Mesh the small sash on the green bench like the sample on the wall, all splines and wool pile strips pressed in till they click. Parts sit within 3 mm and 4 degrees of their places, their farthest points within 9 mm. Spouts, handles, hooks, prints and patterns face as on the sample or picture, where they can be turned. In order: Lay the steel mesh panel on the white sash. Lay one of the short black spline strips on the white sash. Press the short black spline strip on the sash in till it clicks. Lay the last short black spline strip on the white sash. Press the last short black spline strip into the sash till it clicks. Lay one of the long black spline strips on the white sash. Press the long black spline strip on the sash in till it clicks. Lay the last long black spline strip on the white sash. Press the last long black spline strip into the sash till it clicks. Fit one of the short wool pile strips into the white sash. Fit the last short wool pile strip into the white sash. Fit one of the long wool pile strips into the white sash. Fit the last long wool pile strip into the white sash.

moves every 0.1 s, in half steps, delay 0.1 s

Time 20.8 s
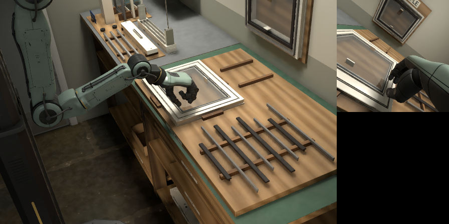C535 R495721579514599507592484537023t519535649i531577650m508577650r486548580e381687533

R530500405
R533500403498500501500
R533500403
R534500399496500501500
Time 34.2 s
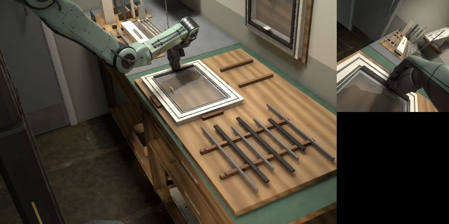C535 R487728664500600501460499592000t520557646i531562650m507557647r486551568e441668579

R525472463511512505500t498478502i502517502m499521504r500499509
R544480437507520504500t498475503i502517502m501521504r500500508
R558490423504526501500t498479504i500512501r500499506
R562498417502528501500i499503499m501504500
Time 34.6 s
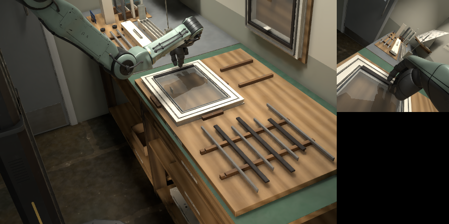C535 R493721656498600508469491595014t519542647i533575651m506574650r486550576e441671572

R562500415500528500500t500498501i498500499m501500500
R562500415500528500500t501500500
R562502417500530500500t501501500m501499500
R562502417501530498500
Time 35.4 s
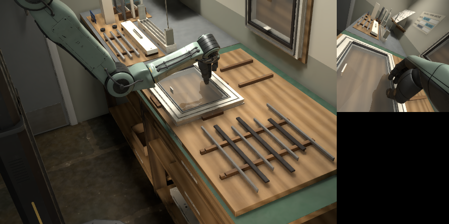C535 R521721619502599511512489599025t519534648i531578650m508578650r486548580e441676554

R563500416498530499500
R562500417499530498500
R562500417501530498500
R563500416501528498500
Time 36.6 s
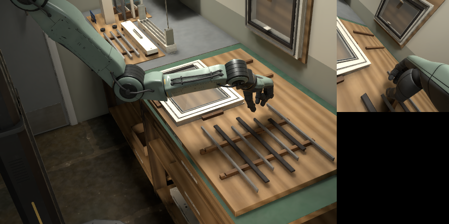C535 R563721563509599509570488570024t520535649i531577650m508578650r486548580e454670536

R562504417501530498500
R561510419499530498500
R555524428499526498500
R545534440499522498500
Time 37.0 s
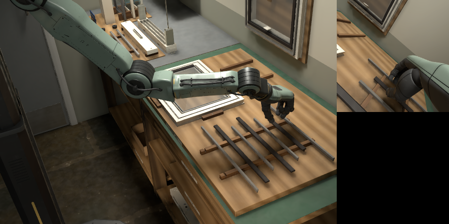C535 R577722544510599507585488552024t520535649i531577650m508578650r486548580e463663530

R532530459499518498500
R521520475499512498500
R509512490
hold
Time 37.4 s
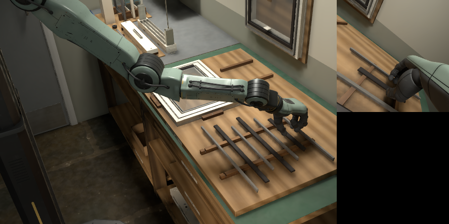C535 R584728534512599505591487540024t520535649i531577650m508578650r486548580e469656527

R499500502500500500500
hold
hold
R499512502
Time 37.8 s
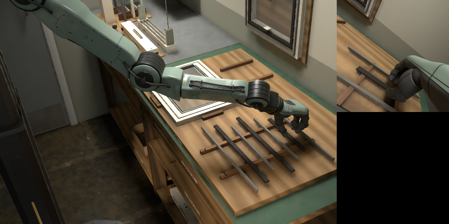C535 R585729533512599505591487539024t520535649i531577650m508578650r486548580e470656527

R499522502
R500524500
R500522500t500503500i500497500m500497500
R500514500t500506500i500494500m500494500
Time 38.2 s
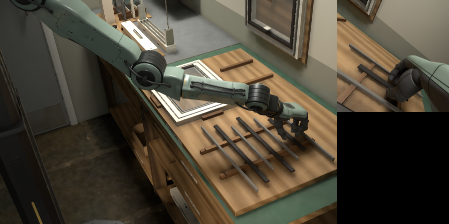C535 R585732533512599505591487540024t520535649i531577650m508578650r486548580e471654526

R500506500i500494500
Rt500506500i500494500m500494500
Rt500500499i500494500m500494500
Rt500504499i500497499m500498499
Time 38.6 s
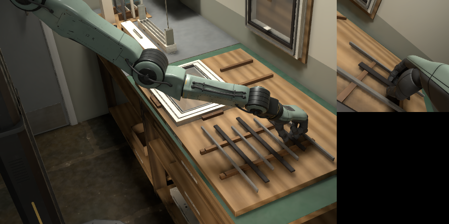C535 R585734533512599505591487540014t520539649i531572651m508572651r486548580e472653526

Rt501509497i499496498m499497498r500500498
Rt501516496i499496498m499496497r500500496
Rt501516495i499494498
R500492500t501515496m500494497r500500496
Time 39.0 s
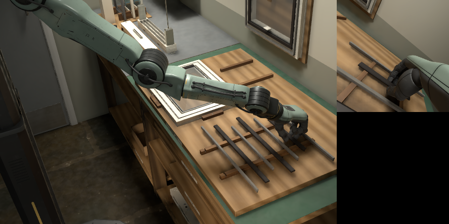C535 R585734533512599505591487540012t520540649i531570650m508571650r486548578e472653526

R500482500r500500497
R500470500t501514496r500500497
R500462500r500501497
R500462500
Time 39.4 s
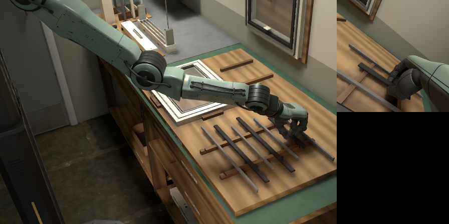C535 R585731533512599505591487540011t520540649i531570650m508571650r487548574e470655527

R500470500r500501497
R500484500
Rr500501497
R500500500
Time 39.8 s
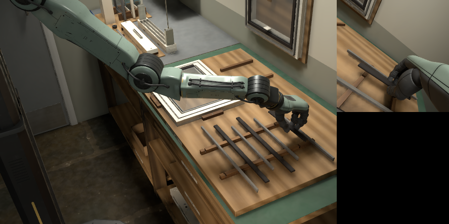C535 R585724533512599505591487540011t520540649i531570650m508571650r486550570e469657527

hold
Ri498493498r500502499
hold
R499492502497498503500
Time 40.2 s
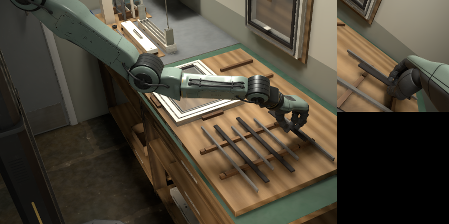C535 R585724533512599505591487540011t520540649i531571650m508571650r486551568e469657527

R498476506492496508500
R487468517491488510500
R468474533492476508500
R455486542495468505500
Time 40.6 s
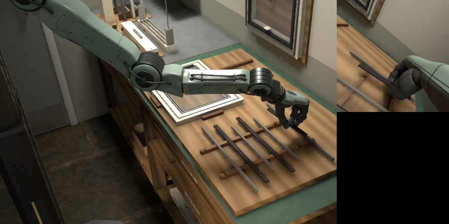C535 R584720535507600501589493544011t519540649i530571650m508571650r486552568e470656528

R450492545498464501500
R450498546499462502500
R450502546499462502500
R450502545499462502500
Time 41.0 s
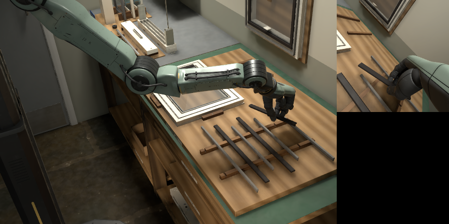C535 R573718544506600499575496566011t519540649i530571650m508571650r486552568e465661530

R450500545500462500500
R450500546500462500500
R450502546499462502500
R450502546499462502500
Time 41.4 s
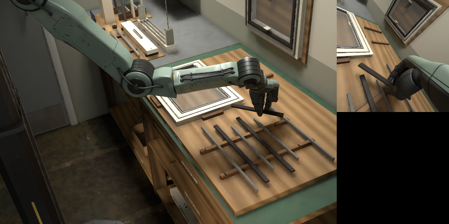C535 R562718554506600500553497585011t519540649i530571650m508571650r486552568e461664533

R450502546499462502500
R450500546499462502500
R450500546499464502500
R450500546501464502500
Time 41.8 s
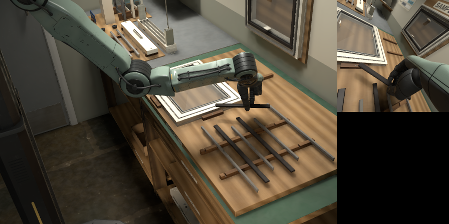C535 R551718564506600500527498596011t519540649i530571650m508571650r486552568e459666536

R450502545499462502500
R450500545499462502500
R450500546499462502500
R449504548499462502500
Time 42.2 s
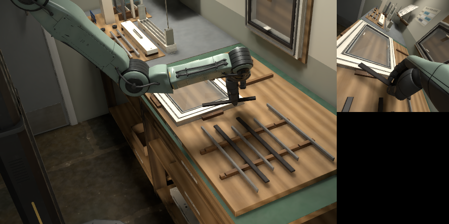C535 R540718574505600501499499600011t519540649i530571650m508571650r486552568e457668540

R447510550499464502500
R445518551499466502500
R445530549499472502500
R455532542500480500500
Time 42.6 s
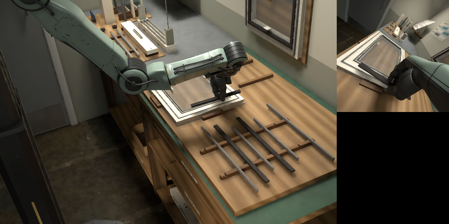C535 R529720585504600501472500596011t519540649i530571650m508571650r486552568e455669546

R469526529500486500500
R483516516500492500500
R495506505
hold
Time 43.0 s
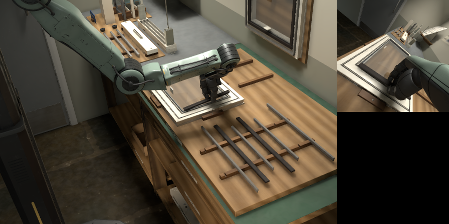C535 R521726592504600501461500592011t519540649i530571650m508571650r486552568e451671549

hold
R499500502501496502500
R497502503499494504500
R497504503499492504500
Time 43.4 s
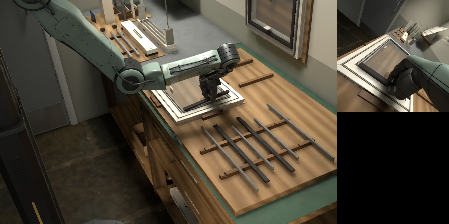C535 R521726592504600502459500591011t519540649i530571650m508571650r486552568e452671549

R499506504499490504500
R499506502499494504500
R500504500
R500504500
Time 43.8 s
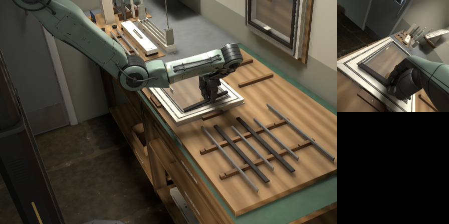C535 R521728593501600501454499589011t519540649i530571650m508571650r486552568e455669550

R500504500501500498500
R498504499501502496500
R498504499501506498500
R500502500500506500500
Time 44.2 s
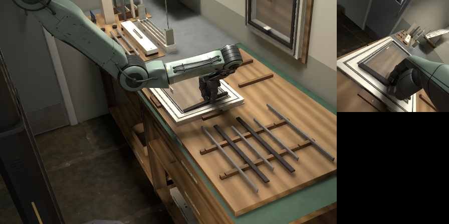C535 R520729593502600501455500589011t519540649i530571650m508571650r486552568e454669550

R500502500500506500500
R500502500501506498500i499492497m499495498
R500502500501506498500
R500500500500502500500
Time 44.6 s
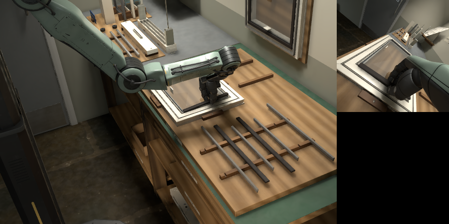C535 R520729593502600501459500591011t519540649i530570650m508571650r486552568e452670549

R500500500500498500500
R500500500500496500500
hold
R500500500
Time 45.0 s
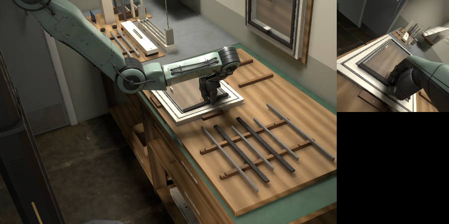C535 R520729593503600502459500591011t519540649i531570650m508571650r486552568e452670549

hold
hold
R499494498501496496500
R497490495502492494500
R499494496504494495500
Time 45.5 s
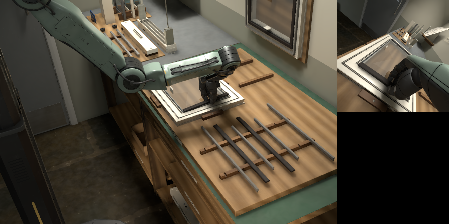C535 R520729593504600502458500591011t519540649i531570650m508571650r486552568e452671549

R501500498
R500504500501502498500
R500504500501506498500
R499502502500506500500
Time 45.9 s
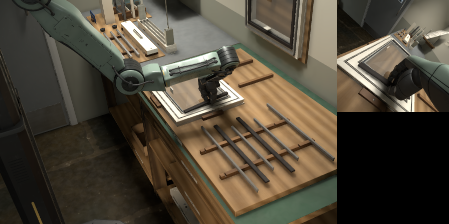C535 R520729592506600503456500590011t519540649i531570650m508571650r486552568e451672549

R498502501500506500500
R498502499501506498500
R500502500501506498500
R500500500500502500500
